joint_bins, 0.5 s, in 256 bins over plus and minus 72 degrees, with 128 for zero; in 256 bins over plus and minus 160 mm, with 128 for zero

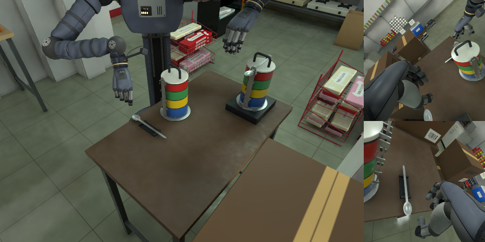R joints 48 40 -67 123 28 -85 62, 473 -101 102, -1 0 -100, 98 18 -1, 27, tips 16 18 109, 16 76 109, 6 44 73, -10 40 65, -22 39 59. L joints 112 81 -97 114 110 -61 -16, 469 296 324, 6 -7 -100, -67 74 -9, 26, tips 15 -26 124, 21 -68 126, 4 -67 125, -12 -68 122, -28 -70 109. Torso joints 695. Camera 1275 66 734, -72 4 -69, 6 100 0

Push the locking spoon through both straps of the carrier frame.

120 120 122 115 111 129 144 80 128 125 127 128 131 128 128 128 128 128 128 128 129 128 129 128 128 128 128 128 128 128 68 128 128 128 128 128 128 128 128 128 128 128 128 128 128 128 128
